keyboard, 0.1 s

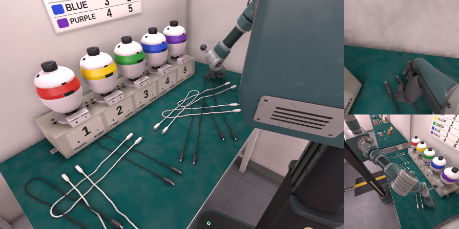R 216 524 1005, -26 89 38, 82 0 57, 17, tips 16 24 106, 17 68 108, 6 44 74, -10 40 66, -21 39 60. Base. Camera 538, -2 62 78, 100 3 0

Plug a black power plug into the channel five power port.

> x5
